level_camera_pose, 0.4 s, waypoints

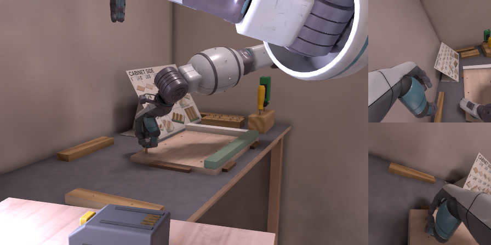R -121 371 1310, -1 100 0, -55 0 83, 0, tips 24 46 134, 28 67 136, 9 55 81. L -200 -55 1299, 0 100 -1, 19 0 -98, 46, tips 21 -25 153, 29 -91 154, 6 -92 155. Base. Camera 1259, 0 21 98, 100 0 0
R470593577499600500445500583000t500500500i500500500m500500500 L450486575500600499519500402046t500500500i500500500m500500500 B500500500

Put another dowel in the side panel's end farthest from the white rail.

R470596578499600500445500583000t503521488i503482489 L450486575499600499519500402047t501500500
